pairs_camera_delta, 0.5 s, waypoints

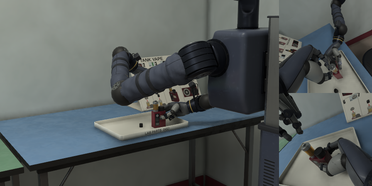R 95 107 1816, -81 51 -28, -42 -18 89, 23, tips 16 27 124, 24 65 126, 6 65 125, -10 43 56, -22 42 51. L 56 -2 1783, 22 97 8, -83 23 -51, 20, tips 15 -23 125, 15 -71 125, 7 -43 74, -10 -40 66, -22 -39 59. Base. Camera 532, -2 -98 -21

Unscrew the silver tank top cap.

R: position x=+0 y=+0 z=+0 grip=-15 thumb thumb_x=+5 thumb_y=+32 thumb_z=-12 index index_x=-3 index_y=-18 index_z=-6 middle middle_x=+0 middle_y=-13 middle_z=-5 ring ring_x=+0 ring_y=-1 ring_z=+0 little little_x=+1 little_y=-1 little_z=+1 | L: position x=+16 y=+17 z=+2 rotation rx=+7.6 ry=+16.1 rz=+11.0 thumb thumb_x=+0 thumb_y=+0 thumb_z=+0 index index_x=+0 index_y=+0 index_z=+0 middle middle_x=+0 middle_y=+0 middle_z=+0 ring ring_x=+0 ring_y=+0 ring_z=+0 little little_x=+0 little_y=+0 little_z=+0
